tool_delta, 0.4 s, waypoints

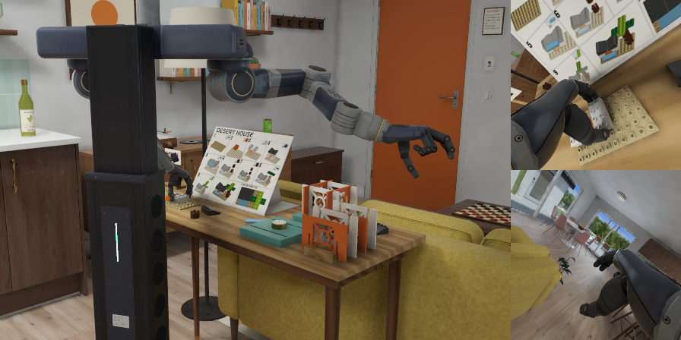R 433 241 1272, 55 82 -16, 79 -57 -23, 78, tips 15 0 124, 24 93 125, 6 93 125, -10 40 66, -22 39 59. L -282 496 1937, 1 100 -1, -68 0 -74, 58, tips 15 -10 124, 24 -82 125, 6 -83 124, -10 -42 56, -22 -41 51. Base. Camera 523, 0 20 98, 100 0 0

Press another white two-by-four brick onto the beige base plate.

R501500500500500500500t500500500i500500500m500500500r500501500l500500500 L500502521499501500485t503466493i499518498m499516497r500500500l501501500 B500500500
